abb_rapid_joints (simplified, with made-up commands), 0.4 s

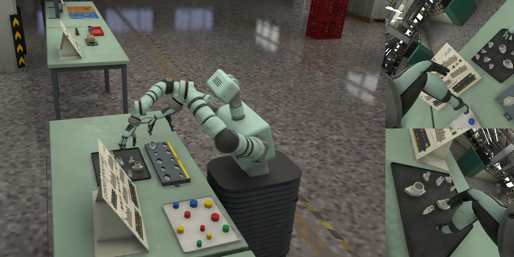R joints 111 73 -87 103 104 -58 42, 612 -168 79, -2 0 -100, 85 53 -2, 52, tips 13 7 104, 18 72 106, 3 72 105. L joints 131 66 -64 104 131 -122 109, 523 121 302, 0 0 -100, -100 0 0, 81, tips 13 10 103, 18 -89 104, 3 -90 105. Torso joints 116. Base. Camera 909 1564 1056, -31 -84 -44, -95 32 4
T_ROB_R: MoveAbsJ [111.3,73.4,-86.7,102.7,104.2,-58.0,42.2], v10, fine, tool0;
T_ROB_R: g_MoveTo 52.1;
T_ROB_R: Set_thumb [12.9,7.0,104.3];
T_ROB_R: Set_index [17.9,71.9,105.6];
T_ROB_R: Set_middle [3.1,71.6,105.5];
T_ROB_L: MoveAbsJ [131.1,65.7,-64.4,103.6,131.4,-121.8,109.3], v10, fine, tool0;
T_ROB_L: g_MoveTo 80.6;
T_ROB_L: Set_thumb [12.7,10.3,103.3];
T_ROB_L: Set_index [17.8,-89.0,104.3];
T_ROB_L: Set_middle [3.5,-89.5,105.2];
Set_torso [116.0];
Set_base [0.0,0.0,0.0];

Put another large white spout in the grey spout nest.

T_ROB_R: MoveAbsJ [109.0,62.4,-85.1,87.6,105.8,-56.8,34.2], v200, fine, tool0;
T_ROB_R: g_MoveTo 52.5;
T_ROB_R: Set_thumb [13.0,6.1,104.3];
T_ROB_R: Set_index [17.9,71.8,105.6];
T_ROB_R: Set_middle [3.2,71.5,105.5];
T_ROB_L: MoveAbsJ [131.2,65.8,-64.4,103.7,131.5,-121.8,109.5], v10, fine, tool0;
Set_base [0.0,-0.1,0.0];
